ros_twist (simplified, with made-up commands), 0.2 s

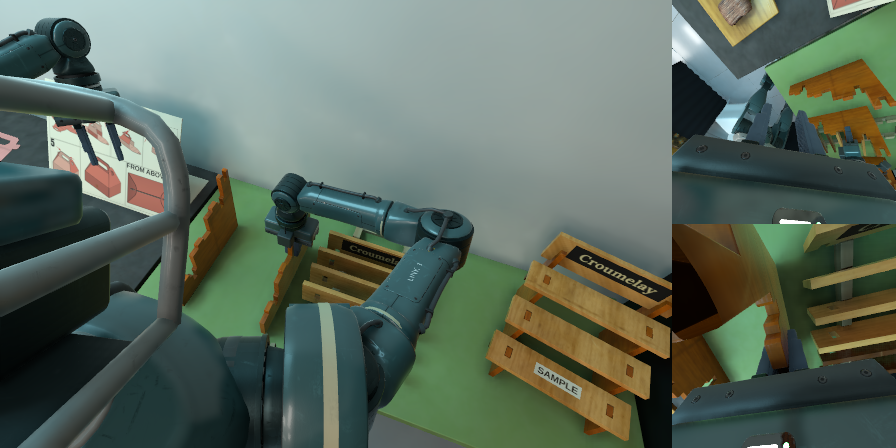R 455 -178 128, 5 -2 -100, -38 -93 0, 12. L 530 191 340, -34 -8 -94, 44 -89 -8, 34. Base. Camera -50 -185 859, 62 -11 -78, -6 -99 9

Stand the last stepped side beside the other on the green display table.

right_twist: {linear: {x: -0.003, y: 0.003, z: -0.022}, angular: {x: 0.00, y: -0.01, z: 0.02}}
right_gripper: {position: 0.000}
left_twist: {linear: {x: 0.000, y: 0.000, z: 0.000}, angular: {x: 0.00, y: 0.00, z: 0.00}}
left_gripper: {position: 0.034}
cmd_vel: {linear: {x: 0.000, y: 0.000}, angular: {z: 0.00}}
